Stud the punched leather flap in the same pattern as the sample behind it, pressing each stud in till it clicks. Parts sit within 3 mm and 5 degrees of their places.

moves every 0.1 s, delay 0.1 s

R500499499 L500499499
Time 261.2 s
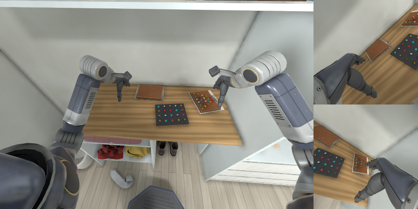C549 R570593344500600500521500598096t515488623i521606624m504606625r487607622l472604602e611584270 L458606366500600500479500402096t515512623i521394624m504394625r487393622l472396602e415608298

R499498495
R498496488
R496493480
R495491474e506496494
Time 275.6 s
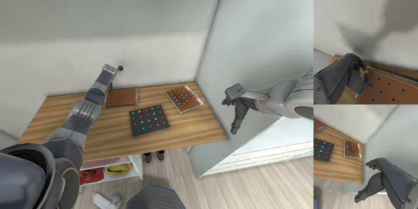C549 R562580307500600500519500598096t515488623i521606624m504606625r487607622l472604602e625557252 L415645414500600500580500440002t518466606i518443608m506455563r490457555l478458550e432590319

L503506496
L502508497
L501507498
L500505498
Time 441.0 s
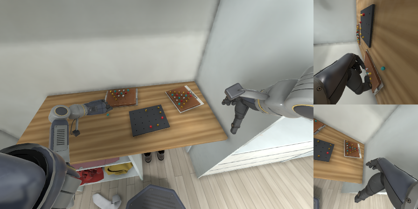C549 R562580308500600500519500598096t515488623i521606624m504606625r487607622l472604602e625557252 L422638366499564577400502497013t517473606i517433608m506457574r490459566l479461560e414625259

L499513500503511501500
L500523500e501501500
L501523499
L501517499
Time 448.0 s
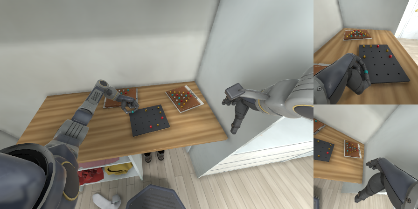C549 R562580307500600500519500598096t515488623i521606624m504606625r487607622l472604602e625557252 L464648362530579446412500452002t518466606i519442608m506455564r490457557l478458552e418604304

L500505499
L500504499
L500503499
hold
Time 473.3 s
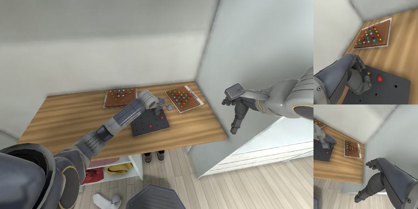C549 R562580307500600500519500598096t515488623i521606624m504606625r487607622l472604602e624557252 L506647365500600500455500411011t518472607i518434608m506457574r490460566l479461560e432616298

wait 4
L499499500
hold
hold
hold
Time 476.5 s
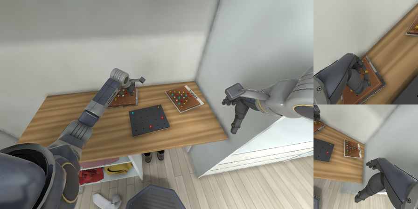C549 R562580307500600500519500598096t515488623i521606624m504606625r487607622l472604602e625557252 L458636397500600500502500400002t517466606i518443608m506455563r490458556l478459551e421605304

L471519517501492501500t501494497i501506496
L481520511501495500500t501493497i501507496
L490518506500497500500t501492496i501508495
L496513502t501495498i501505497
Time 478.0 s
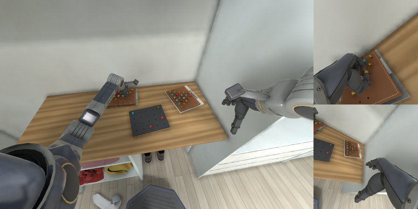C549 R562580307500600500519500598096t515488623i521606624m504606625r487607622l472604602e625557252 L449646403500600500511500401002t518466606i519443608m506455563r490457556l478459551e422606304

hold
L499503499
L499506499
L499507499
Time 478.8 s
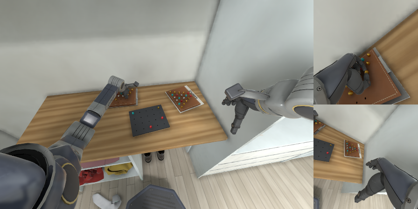C549 R562580307500600500519500598096t515488623i521606624m504606625r487607622l472604602e625557252 L448650403500600500511500401002t518466606i519443608m506455563r490457556l478459551e423607304

L500500499
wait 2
Lt500498499i500503498
Lt500499500i500501500
Lt500502500i500498500
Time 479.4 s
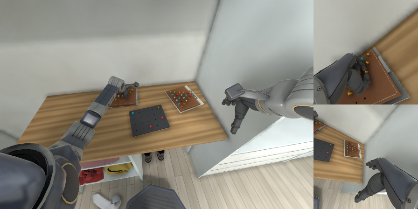C549 R562580307500600500519500598096t515488623i521606624m504606625r487607622l472604602e625557252 L448651403500600500511500401002t518466606i518443608m506455563r490457556l478459551e423607304

Lt500503500i500497500
hold
hold
L500497499t500499500i500498500m500501505r500501502l500501503
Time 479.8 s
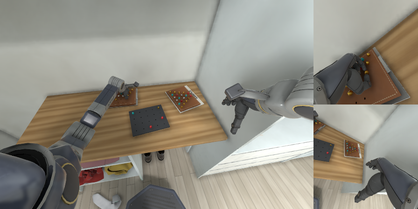C549 R562580307500600500519500598096t515488623i521606624m504606625r487607622l472604602e625557252 L448651403500600500511500401007t518469606i518440608m506455563r490457556l478459551e423607304

L500492499m500501506r500502506
L500490498t500495500i500505500m500501510r500503510l501502508
L500491498t500495500i500505500
L500493498i501505500
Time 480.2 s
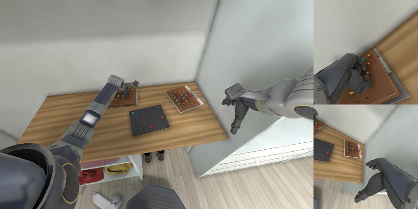C549 R562580307500600500519500598096t515488623i521606624m504606625r487607622l472604602e625557252 L449648403500600500511500401000t518465606i518443608m506457573r490460565l479461559e423607304

Lt500498500i501505500l500500501
L500499499i501505500
L500500499t500498500
L500501499t500497500i500502499
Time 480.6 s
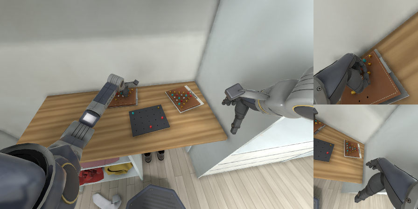C549 R562580307500600500519500598096t515488623i521606624m504606625r487607622l472604602e625557252 L449647403500600500511500401000t518463607i519448608m506457574r490460566l479461560e422607304

L500503499t500496500
L500505499t500495500
L500508498t500497498i500503498
L499512497t501497497i501504498m500500498r500500498l500500498
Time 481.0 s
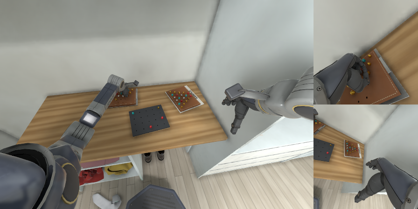C549 R562580307500600500519500598096t515488623i521606624m504606625r487607622l472604602e624557252 L449648403500600501511501401000t517460607i519448607m506457574r490460566l479461560e423607304

L498518496
L498522495
L498526494
L498527494e500504497
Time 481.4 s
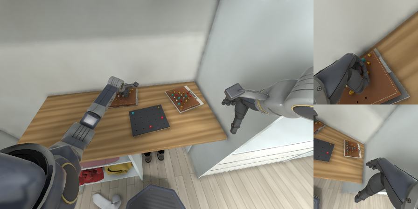C548 R562580308500600501519500598096t515488623i521606624m504606625r487607622l472604602e624557253 L448649404500600503511503401000t518461604i520449604m506457572r490460564l478461558e423608304

L498527494
hold
hold
L499515496t500498501i500502502
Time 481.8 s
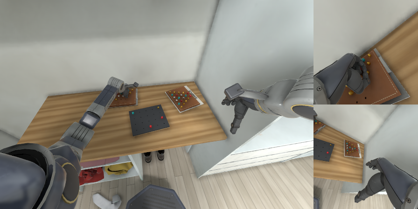C548 R562580308499600501519500598096t515488623i521606624m504606625r487607622l472604602e624557254 L448649405501600504511504401000t518462603i520448603m506457572r490460564l478461558e422608305

L500505497t500500501i500501500
L501497498t500502500i500499500
L501490499t500501500i500500499
L502483501500497500500t500504500i500495501
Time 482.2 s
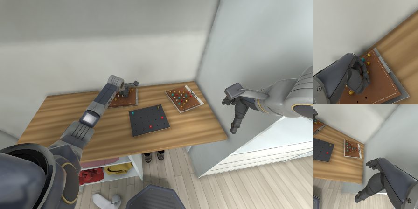C549 R562580307500600500519500598096t515488623i521606624m504606625r487607622l472604602e625557251 L449648403500600500511500401000t518463603i520448603m506457572r490460564l478461558e422606304

L503482504500494500500t500505502i499492503m500500501r500500501l500500501
L504486508500491500500t500505502i498491503m500500502
L504490512500488500500t500503502i498494503r500500502
L506494515500486500500l501500501
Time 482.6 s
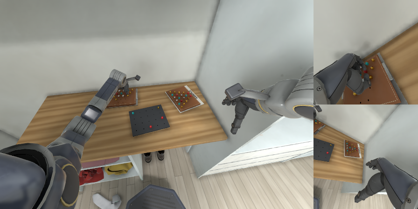C549 R562580307500600500519500598096t515488623i521606624m504606625r487607622l472604602e625557252 L450642406500600500522500402004t518467605i519439606m506457573r490460565l478461559e424603308

L507497516500484500500t499501501
L507499516500483500500
L507501515501484501500i500499500
L506504513501487501500t500501500
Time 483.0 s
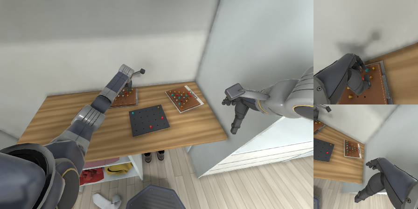C549 R562580307500600500519500598096t515488623i521606624m504606625r487607622l472604602e625557252 L453641414500600499545499411006t517468606i518438608m506457574r490460566l479461559e433596315

L504507510500489500500
L502509506500493500500
L502509503501496500500
L500506500
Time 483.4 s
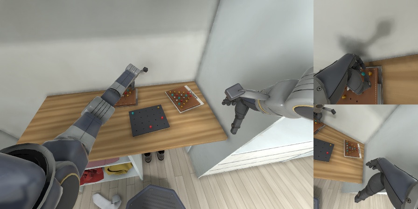C549 R562580307500600500519500598096t515488623i521606624m504606625r487607622l472604602e624557251 L455645418500600500558500419007t517469606i518437608m506457574r490460566l479461559e445590321

hold
hold
hold
hold
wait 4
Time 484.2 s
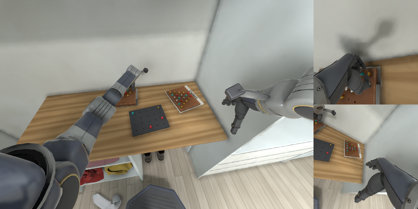C549 R562580307500600500519500598096t515488623i521606624m504606625r487607622l472604602e624557252 L455646418500600500558500419007t517469606i518437608m506457574r490460566l479461559e445590321

L500501497t500495500i500505500
L500502496
L499502497i500505500
Li500505500
Lt500499500i500505500
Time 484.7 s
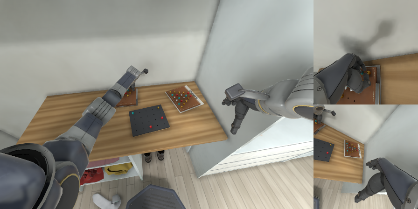C549 R562580307500600500519500598096t515488623i521606624m504606625r487607622l472604602e624557252 L455647417500600500558500419000t517464606i518442608m506457574r490460566l479461559e444591320

L500499499t500499500i500505500
L500500499t500498500i500505500
Lt500497500
L500501498t500497500
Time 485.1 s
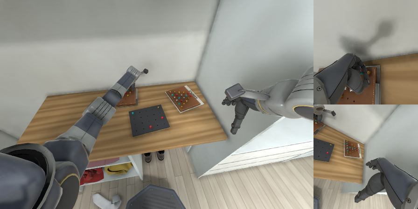C549 R562580307500600500519500598096t515488623i521606624m504606625r487607622l472604602e624557252 L455647418500600500558500419000t517463606i519448608m507457574r490460566l479461559e445591320

L499503498t500496500i500501499
L499508497t500496500
L499513496499500500500t500500499i500501500
L498520495t501497498i501504499m500500499r500500499l500500499
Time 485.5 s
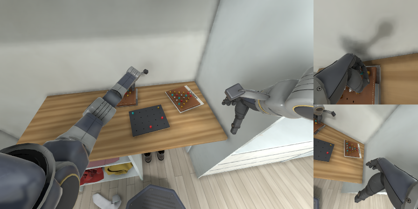C549 R562580307500600500519500598096t515488623i521606624m504606625r487607622l472604602e624557252 L455648418500600501558501419000t517460606i519449607m507457574r490460566l479461559e445591320

L497526494r500499498
L497532492m500500498l500499498
L497536491
L497536491
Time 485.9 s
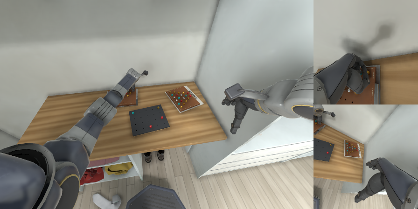C548 R562580308499600501519499598096t515488623i521606624m504606625r487607622l472604602e624557254 L455650420500600503557503418000t518462603i520449603m507457572r490459564l479460558e446592322

hold
hold
hold
L498521495t500498501i500502502
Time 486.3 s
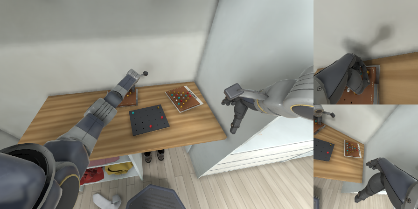C548 R562580308499600501519499598096t515488623i521606624m504606625r487607622l472604602e624557255 L455650420500600504557503418000t518462602i520449602m507457572r490459564l479460557e445592323

L499508497t500499500i500501500
L500498499t500502500i500499500
L501489499t500503502i500497500
L503480497500501500500t500505502i499495501e494494502
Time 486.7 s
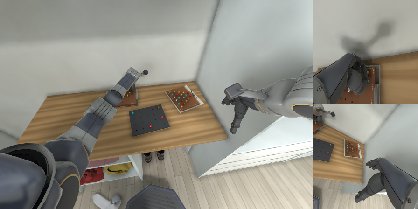C549 R562580308500600500519500598096t515488623i521606624m504606625r487607622l472604602e624557252 L455649417500600500558499419000t517463602i520449602m507457572r490459564l479460557e445591320

L505475493500503500500t500506502i499490503m500500501r500500501l500500501
L511475488500507500500i498490504m500500502
L518477482500511500500t500504501i498492503
L524481478500515500500t500502501i498496502r500501501l500501501
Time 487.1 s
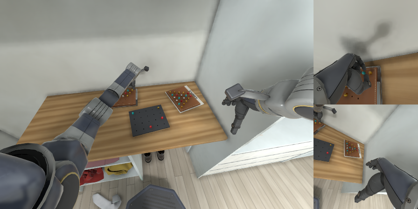C549 R562580307500600500519500598096t515488623i521606624m504606625r487607622l472604602e624557252 L459639414500600500552500414007t517470605i519438606m507457573r490459565l479460558e439593318

L528485475500517500500t500501501
L529489473500518500500i500499501m500500501
L529493473499519500500e491511491
L530496473499519500500e493509492
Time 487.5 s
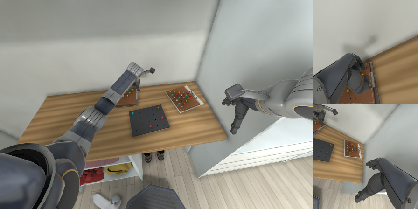C549 R562580307500600500519500598096t515488623i521606624m504606625r487607622l472604602e624557252 L471633403500600500527500404010t517471606i518435608m507457574r490460566l478461559e434600313

L529498473500518500500e496510492
L529500473500518500500e497510492
L529503474499518499500
L530505474499518499500
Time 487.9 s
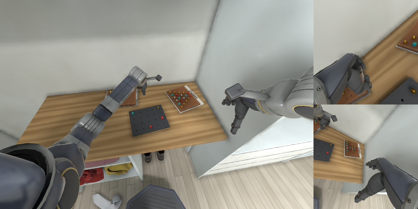C549 R562580307500600500519500598096t515488623i521606624m504606625r487607622l472604602e624557252 L484632391499600500499500400010t517471606i518435608m507457574r490460566l478461559e432605310

L529508474500518500500
L528513474500517500500
L526516476500516499500
L521519481500513499500t500501501
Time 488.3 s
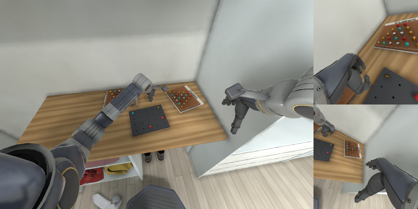C549 R562580307500600500519500598096t515488623i521606624m504606625r487607622l472604602e624557252 L497637380499600500472500404010t517471606i518435608m507457574r490460566l478461559e432610305

L514522486500510500500e500507493
L508519491500506500500
L503513496
L500507499
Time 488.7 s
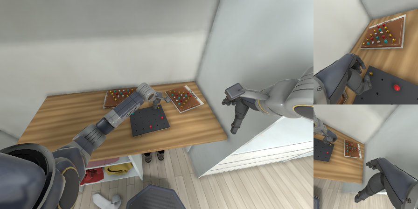C549 R562580307500600500519500598096t515488623i521606624m504606625r487607622l472604602e624557252 L503645375499600500460500408011t517472607i518435608m507457574r490460566l478461559e432612303

L499502499
hold
hold
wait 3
L499500501
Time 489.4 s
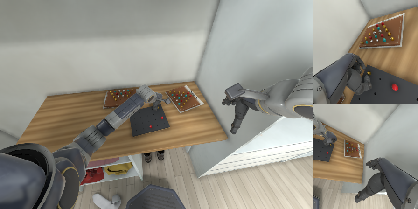C549 R562580307500600500519500598096t515488623i521606624m504606625r487607622l472604602e624557252 L503646374500600500460500408011t517472607i518435608m507457574r490460566l478461559e433613302

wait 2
L500499499
hold
L500500499
L500507499
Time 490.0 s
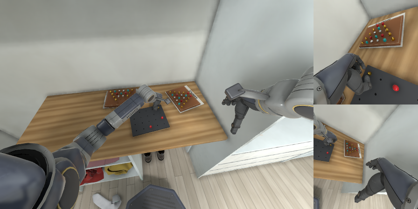C549 R562580307500600500519500598096t515488623i521606624m504606625r487607622l472604602e624557252 L503647375500600500460500408011t517472607i518435608m507457574r490460566l478461559e433613302

L500514499t500495500i500504500
L500512499i500505500
L499508499i500505500
Lt500498500i501505500
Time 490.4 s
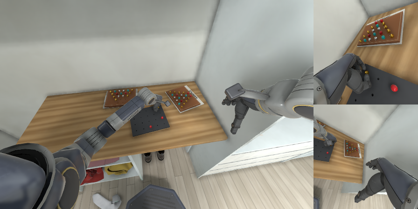C549 R562580307500600500519500598096t515488623i521606624m504606625r487607622l472604602e624557252 L503652375500600500460500408005t517468607i518439608m507457574r490460566l478461559e433615301

Li501505500
Lt500498499i500505500
Lt500499498i500502498m500500499
L500496499t501494496i501505496m500500497r500500497l501499498
